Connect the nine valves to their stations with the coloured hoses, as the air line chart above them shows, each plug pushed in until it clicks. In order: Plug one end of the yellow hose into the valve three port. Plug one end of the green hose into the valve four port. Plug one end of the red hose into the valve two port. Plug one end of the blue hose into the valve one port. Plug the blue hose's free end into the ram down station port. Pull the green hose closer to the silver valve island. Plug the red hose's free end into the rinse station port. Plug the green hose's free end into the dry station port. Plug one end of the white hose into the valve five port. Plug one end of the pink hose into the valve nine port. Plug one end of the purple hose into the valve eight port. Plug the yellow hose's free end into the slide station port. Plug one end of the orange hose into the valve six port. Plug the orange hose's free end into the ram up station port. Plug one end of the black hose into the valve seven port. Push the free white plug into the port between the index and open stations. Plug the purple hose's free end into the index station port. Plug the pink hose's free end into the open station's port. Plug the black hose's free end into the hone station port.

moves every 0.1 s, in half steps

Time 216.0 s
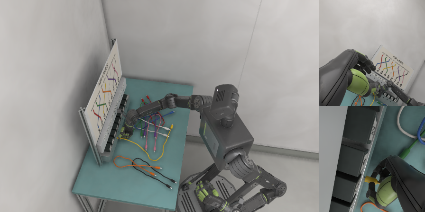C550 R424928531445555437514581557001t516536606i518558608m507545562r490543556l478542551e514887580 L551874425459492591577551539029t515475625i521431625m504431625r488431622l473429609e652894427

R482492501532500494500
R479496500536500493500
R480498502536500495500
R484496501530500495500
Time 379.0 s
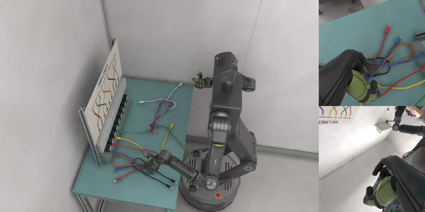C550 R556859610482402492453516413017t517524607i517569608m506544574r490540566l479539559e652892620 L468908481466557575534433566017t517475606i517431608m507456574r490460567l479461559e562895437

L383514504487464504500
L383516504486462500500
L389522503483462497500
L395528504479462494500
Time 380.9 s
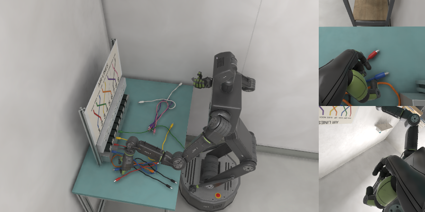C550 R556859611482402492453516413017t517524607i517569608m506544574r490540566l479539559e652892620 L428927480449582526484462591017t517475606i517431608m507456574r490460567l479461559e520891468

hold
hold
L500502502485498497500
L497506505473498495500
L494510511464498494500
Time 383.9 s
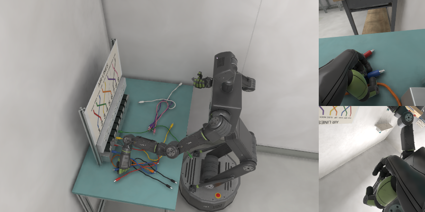C550 R556859611482402492453516413017t517524607i517569608m506544574r490540566l479539559e652892620 L424938481455589492482500598005t518468606i518439608m506456574r490460566l479461560e513887484

Lt499498501i500505500
Lt500497499i501505498r500500499
Lt501485492i503514491m500500497r500500497l500500498
L502504498500500498500t503476485i505522484
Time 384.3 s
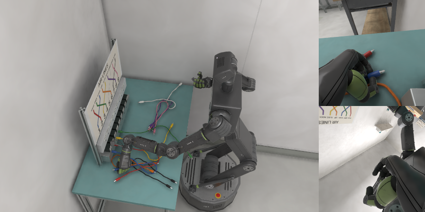C550 R556859611482402492453516413017t517524607i517569608m506544574r490540566l479539559e652892620 L424938480455589492482500598003t518467606i518442608m506456574r490460565l479461559e513887484

Lt503474483i506524482m500500497r500500497l501500497
Lt503474483m500500497r500500497
Li506524481m500500497r500500497l501499498
L502502498t503474482m500500497r500500497l501500498
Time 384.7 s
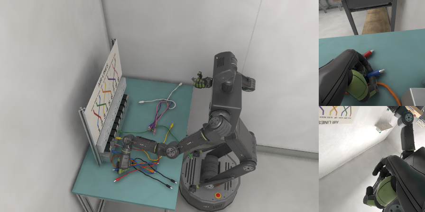C550 R556859611482402492453516413017t517524607i517569608m506544574r490540566l479539559e652892620 L424938480455589492482500598001t518466606i518442608m507456569r490460562l479460556e512887484

L502496498i506525480m500500497r500500497l500500498
L501488496
L501474496t503475483i506525481m500500497r500499497l500500498
L502462500t502479487i505521485m500500497l500499498e497492482
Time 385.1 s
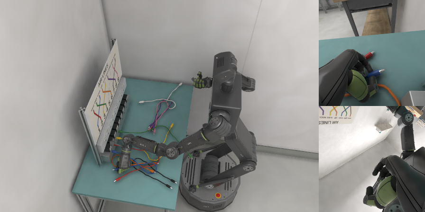C550 R556859611482402492453516413017t517524607i517569608m506544574r490540566l479539559e652892620 L424935480455589492482500598001t518465606i518442609m507456566r490460559l479460554e512887483

L502454502t502483490i504518488r500499497l500499498
L502452500t501487493i503514492m500500497l500499498
L500454500m500499498r499499499
L500464498r499498499l500499499
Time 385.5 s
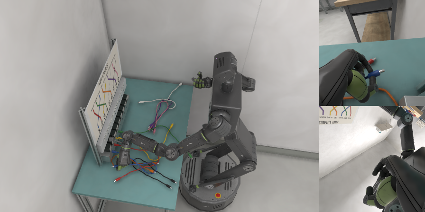C550 R556859611482402492453516413017t517524607i517569608m506544574r490540566l479539559e652892620 L424926480455589492482500598002t518466607i518443609m507456562r490459556l478459551e512885480

L502480500
L502492500
hold
hold
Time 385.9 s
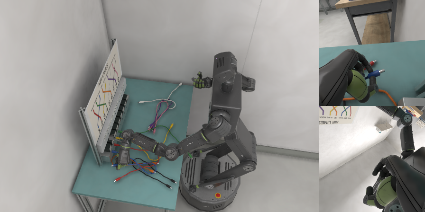C550 R556859611482402492453516413017t517524607i517569608m506544574r490540566l479539559e652892620 L424923480455589492482500598002t518466607i518443609m507455562r490458555l478458551e511884479

L505492507507504503500
L509486517513510504500
L512482524517516507500
L514476532520520509500
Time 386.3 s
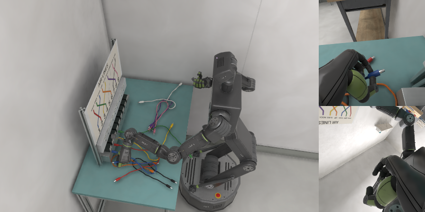C550 R556859611482402492453516413017t517524607i517569608m506544574r490540566l479539559e652892620 L425920485452587505491489599002t518466607i518443609m507455562r490458555l478458551e514887476

L518472542524526510500
L521464551528532511500
L531456560534534510500t501485491i503515490r500499500e532516460
L538448568538536509500t502482489i504517488e528514465
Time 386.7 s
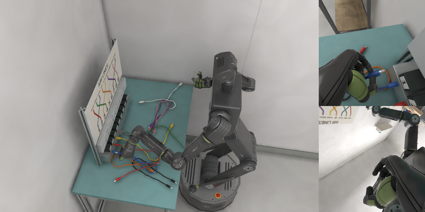C550 R556859611482402492453516413017t517524607i517569608m506544574r490540566l479539559e652892620 L430913496449580531513471595002t518466607i518443609m507455562r490457555l478458551e520891468

L540442578541536505500t502485492i503515491e521512482
L539440584542532499500t502482490i503518488e509510503
L526442591541526493500t503480488i505520486e490502524
L510450594538518487500t503477486i505522484e475494543
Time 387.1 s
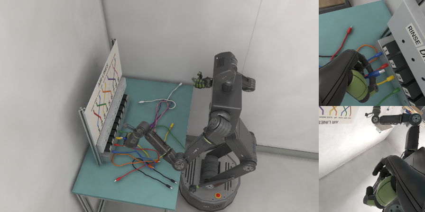C550 R556859610482402492453516413017t517524607i517569608m506544574r490540566l479539559e652892620 L438899518462563568534441573002t518466607i518443609m507455562r490457556l478458551e522893468

L489462585533506482500t504475483i506524481
L471478568525496479500t504473481i506526479
L462492547517488479500
L462498529509486480500
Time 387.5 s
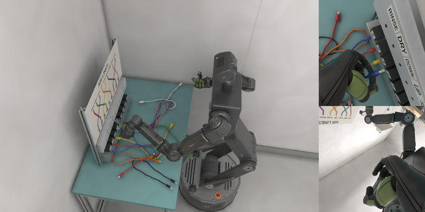C550 R556859611482402492453516413017t517524607i517569608m506544574r490540566l479539559e652892620 L432895532468556577521425563002t518465607i518442609m507455562r490457556l478458551e514888481

L469500518503486483500t504475482i506525480
L478502512502490487500
L489500506501494494500
Lt503479486i505522484m500499499r500499499l500499499
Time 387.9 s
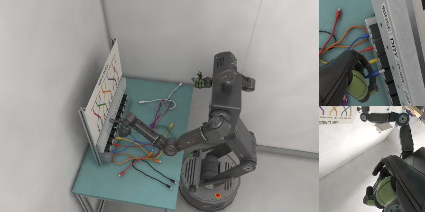C550 R556859611482402492453516413017t517524607i517569608m506544574r490540566l479539559e652892620 L428895534468557575511423563002t518465607i518442609m507455562r490457556l478458551e509883487

Lt502483490i504518488m500499498r500499498
Lt502487493i503514491m500499499r500499499
hold
Lm500500501r500500501
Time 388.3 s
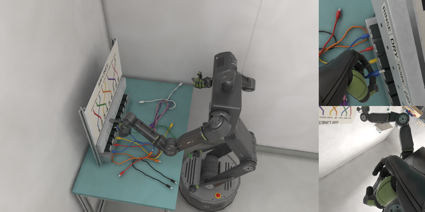C550 R556859611482402492453516413017t517524607i517569608m506544574r490540566l479539559e652892620 L428895534468557575511423563002t518466607i518442609m507454561r490456555l478457550e509883487

hold
hold
L496498499500504498500
L490498500499506494500
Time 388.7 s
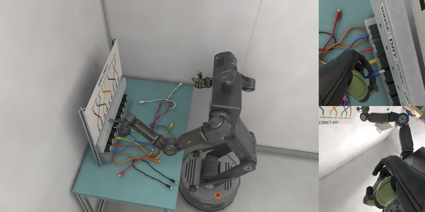C550 R556859611482402492453516413017t517524607i517569608m506544574r490540566l479539559e652892620 L427895534470558576511423563002t518466607i518442609m507454562r490456555l478457550e509882487

L486496502499510492500t502485491i503515490m500501501r500501500l501501501
L486496502498512490500t502486492i503514491
L488496502499510492500
L492496501499508494500
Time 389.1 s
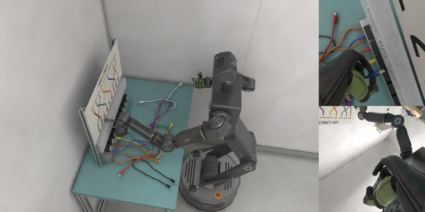C550 R556859611482402492453516413017t517524607i517569608m506544574r490540566l479539559e652892620 L424895535479560577511423563002t518466607i518442609m507455562r490457556l478458551e505876489

L496496501499504496500
hold
hold
hold
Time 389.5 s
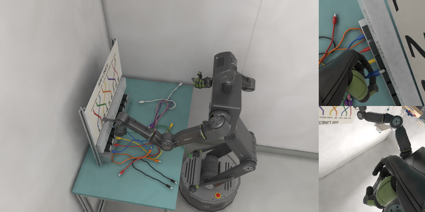C550 R556859611482402492453516413017t517524607i517569608m506544574r490540566l479539559e652892620 L424895535481561577511423563002t518466607i518442609m507455562r490457556l478458551e504874490

hold
hold
L502496498
hold
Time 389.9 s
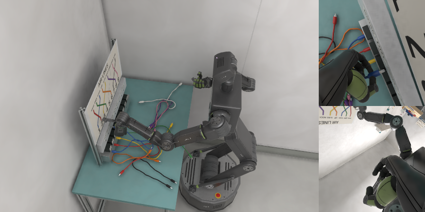C550 R556859611482402492453516413017t517524607i517569608m506544574r490540566l479539559e652892620 L424895535481561577511423563002t518466607i518442609m507455562r490457556l478458551e504874490

hold
hold
L500498500
L498498500
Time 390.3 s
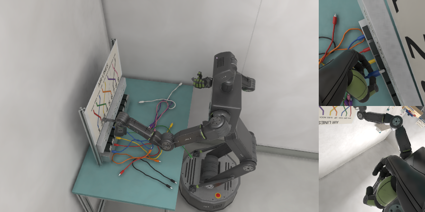C550 R556859611482402492453516413017t517524607i517569608m506544574r490540566l479539559e652892620 L424895535481561577511423563002t518466607i518442609m507455562r490457556l478458551e504874490

L496498501
L494498501e495488495
L494498501e492484491
L496498499e495488493
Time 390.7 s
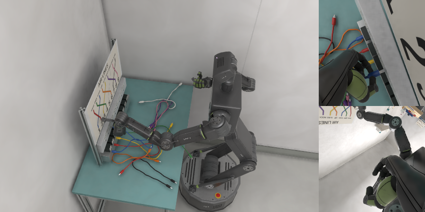C550 R556859611482402492453516413017t517524607i517569608m506544574r490540566l479539559e652892620 L422895535481561577511424564002t517466607i518442609m507455562r490457556l478458551e503871490

L498496498
Lt503484491i504517489
Lt503481489i504519487
Lt504479487i505521485
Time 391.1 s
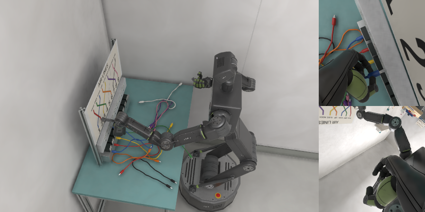C550 R556859611482402492453516413017t517524607i517569608m506544574r490540566l479539559e652892620 L422895535481561577511424563002t517465607i518442609m507455562r490457556l478458551e503871489

Lt504476484i506523482
Lt504473481i506526479
L504498499
L508498499
L512498498t504475482i506525480
